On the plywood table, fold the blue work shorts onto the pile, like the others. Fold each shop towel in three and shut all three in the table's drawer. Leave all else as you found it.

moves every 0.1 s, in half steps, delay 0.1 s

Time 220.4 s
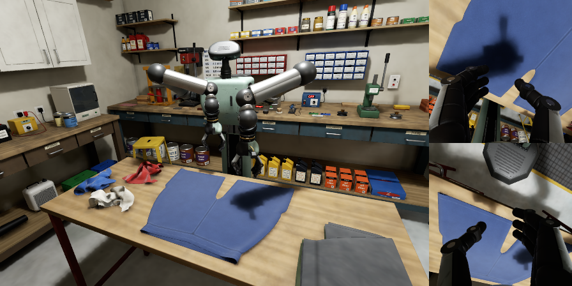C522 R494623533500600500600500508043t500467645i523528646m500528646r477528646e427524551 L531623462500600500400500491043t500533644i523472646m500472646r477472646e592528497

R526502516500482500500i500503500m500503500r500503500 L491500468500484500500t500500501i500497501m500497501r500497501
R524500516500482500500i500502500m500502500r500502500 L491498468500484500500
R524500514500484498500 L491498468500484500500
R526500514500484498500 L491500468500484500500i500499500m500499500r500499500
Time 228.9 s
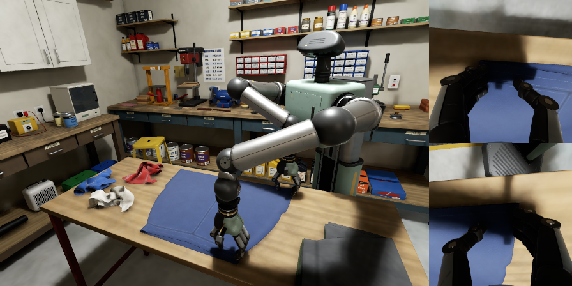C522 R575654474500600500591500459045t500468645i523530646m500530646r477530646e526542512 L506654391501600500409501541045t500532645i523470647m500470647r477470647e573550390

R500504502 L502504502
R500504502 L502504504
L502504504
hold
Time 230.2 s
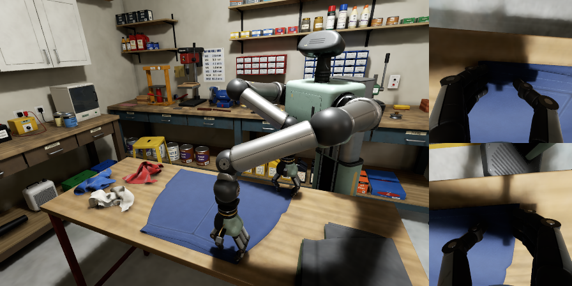C522 R575655474501600499591498459045t500468645i523530646m500530646r477530646e525544513 L506655391501600499409501541045t500532645i523470646m500470646r477470647e572551390

R500504502 L500504504t500499500r500501500
R498504504t500508499i500496500m500496500r500496500 L500504504t500492498i500504499m500504499r500504499
Rt500518495i500491498m500491498r500491498 L498506504500500498500t500483495i500509498m500509498r500509498
R496502504t500527491i500485497m500485497r500485497 L498504504t500474491i500514497m500514497r500514497
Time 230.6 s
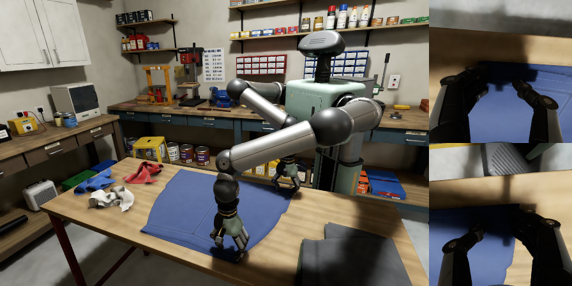C522 R574655474501600499591499459041t500470644i523529646m500529646r477529646e525544513 L506655392501600499409502541041t500529644i523471646m500471646r477471646e572551391

R496502506t500526490i500485496m500485496r500485496 L498502504t500475491i500514497m500515497r500514497
R498502506t500518494i500488498m500488498r500488498 L498502504t500482493i500512497m500513497r500512497
R500502504t500509498 L498502504t500491498i500509499m500509499r500509499
R498500504t500500503i500498501m500496501r500498501 L498500504t500500503i500504501m500504501r500504501
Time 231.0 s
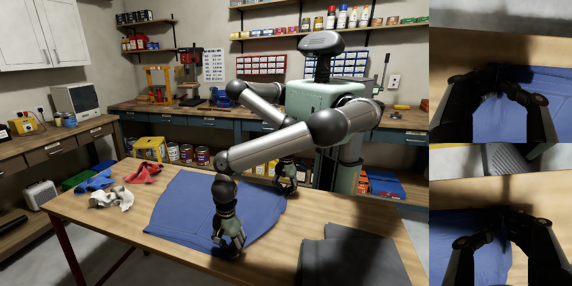C522 R573656474502600499591498459004t500493637i523513643m500516644r477513643e524544514 L505656392502600499409502541002t500505636i523486643m500485643r477486643e571552392

R498502506t500498503i500500501m500497500r500500501 L496502504t500503504i500501502m500503501r500501501
R496504506t500493504i500504502m500500501r500503502 L496504504t500508505i500497502m500499501r500496502
R494504506t500490505i500505503m500502502r500505503 L496504504t500512505i500495502m500497502r500494502
Rt500490504i500506502m500503502r500506502 L496504504t500513505i500494502m500496502r500494502
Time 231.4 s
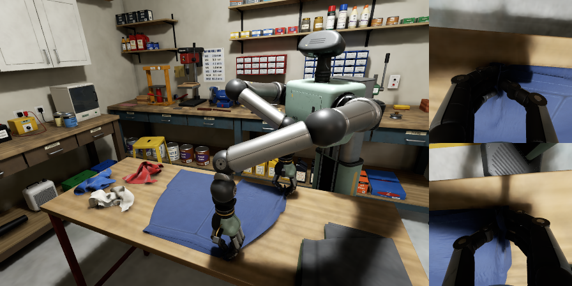C522 R573656475502600499591498459009t500489641i523513644m500515645r477513644e524544515 L504656392502600499409502541006t500509640i523487644m500485644r477487645e570552393

R494504504t500494503i500503502m500501502r500503502 L496506504t500507504i500496502m500496502r500497502
R494504504t500499501i500501501m500501501r500501501 L498506504t500499501i500499501m500500501r500500501
R494504506t500507498i500496499m500497499r500496499 L498506504t500490497i500504499m500505499r500505498
R494506506t500516493i500491497m500491497r500490497 L496506504t500482492i500510497m500510497r500511496
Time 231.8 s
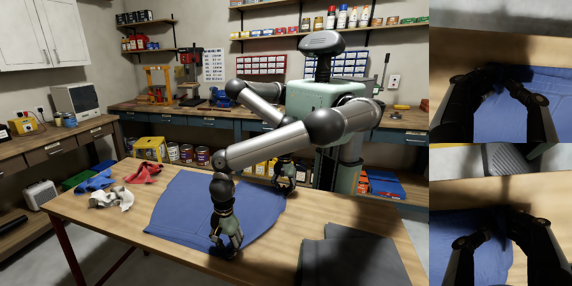C522 R572655475502600499591498459014t500486643i523516646m500518646r477517646e523544516 L503656393502600499409502541015t500514643i523484646m500482646r477484646e569552394

R494504506t500522488i500487495m500487495r500486495 L496504506t500478488i500513496m500514495r500513495
R494502504t500519490i500489496m500488496r500488496 L496502506m500512496r500511496
R494502506m500487496 L498502504t500486493i500508498m500512497
R496502506i500495499r500493498 L498504504r500506498
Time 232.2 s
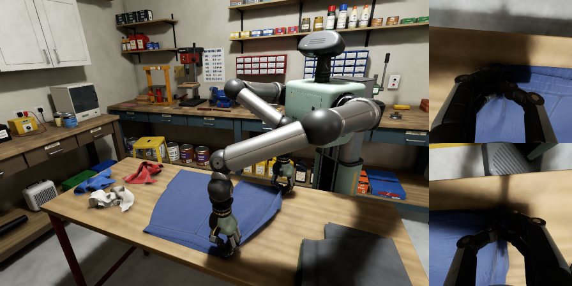C522 R571656476502600499591498459000t500498638i523505642m500515645r477506643e523544517 L502656393502600499409503541000t500503639i523494643m500485645r477494643e568552394

Rm500485496 L498504504i500505498m500513496r500506498
R498504504t500512494m500485495 L498504504t500487492i500505498m500514495r500507498
Ri500497499r500493497 Lt500486492i500505498m500515495
Rm500484495 L500504502
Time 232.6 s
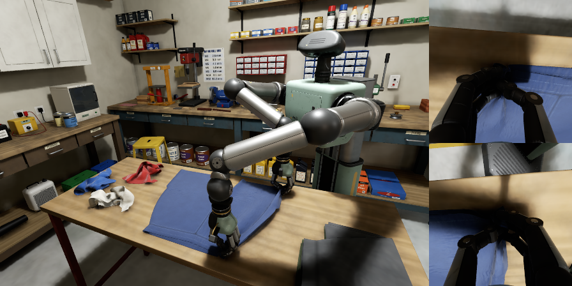C522 R570655476502600499591497459000t500499638i523502642m500516646r477505644e522543517 L502656394502600499409502541000t500502639i523495643m500485645r477495643e568552395

Rt500512493i500497499 Li500505498
Rr500493497 Lm500516495r500507497
Rt500513493 Li500505498
Li500505498
Rm500483494r500493497 Lt500486491
Ri500497499 Li500505498
Rm500482494
R498500504 L500502502
R498494504r500492496 L500500502500500502500
R498482504t500513492 L500494502t500485491
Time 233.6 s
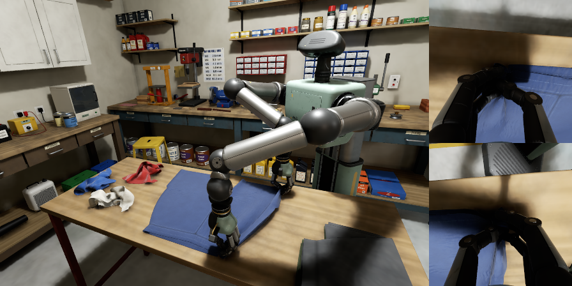C522 R570655476502600499591498459000t500500639i523500641m500516646r477505644e522543518 L502656394502600499409503541000t500502640i523497642m500485646r477495643e568552395

R498468504500500502500r500492497 L500488502
R496458506m500481493 L498482502500500502500
R494452506502500502500t500514492 L498476504m500517494r500507497
R494448506502500502500i500498500 L500474504500500502500i500504499
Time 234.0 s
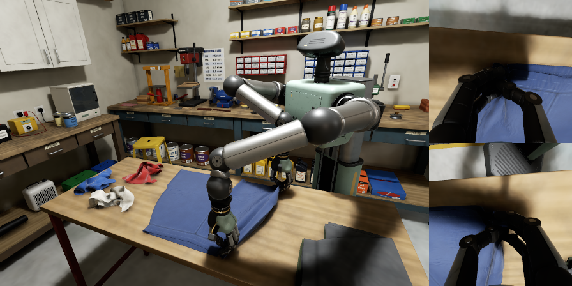C522 R569650476501600499591498459000t500500639i523499641m500516647r477503644e522539519 L501654394501600499409502541000t500501640i523498642m500485646r477496643e569551394

R494450506502500504500 L500476504500500502500
R492452506m500480493r500493497 L498476502500500502500t500485491
R488452508t500514491i500497499e500462528 L496476504m500518494r500507498
R484452510 L496478504
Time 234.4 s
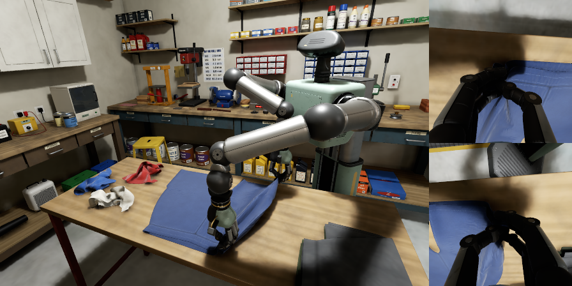C522 R567639477499600500591501459000t500501639i523498642m500517647r477502644e523531523 L501649394500600500409500542000t500501640i523501641m500485646r477496643e570548394

R482452510t500515491m500479492 L496480506t500485490
R480452510r500493496 L496478506t500484490i500502499m500519493r500508496
R478454512 L494478506
R476454512 L494478504
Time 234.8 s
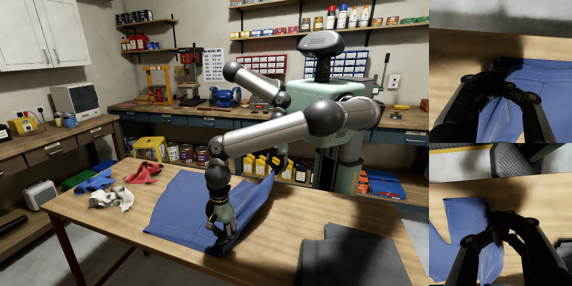C522 R563629479499600500591501459000t500501640i523497641m500516648r477502644e523524530 L500645395500600500409500542000t500500640i523502641m500485647r477497644e569546395

R474456514 L494480504i500501500r500507497
R472458514 L494480506
R472462514 L492482508
R468464517 L490480508t500484490
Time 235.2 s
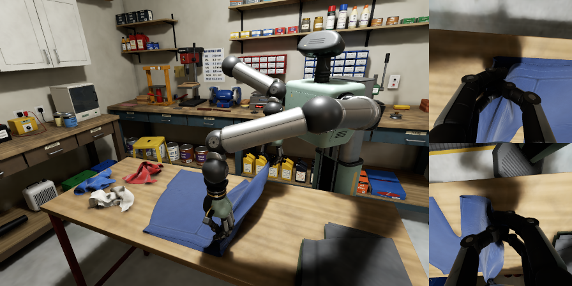C522 R557619481500600500591501459000t500501640i523497641m500517648r477502644e522519539 L498641395500600500409500541000t500500640i523503641m500484647r477498643e568544396

R466464519 L490480508m500520493
R468466517e503480538 L492482506r500507497
R472470514 L494484506i500501500
R478476512 L496488506t500483489
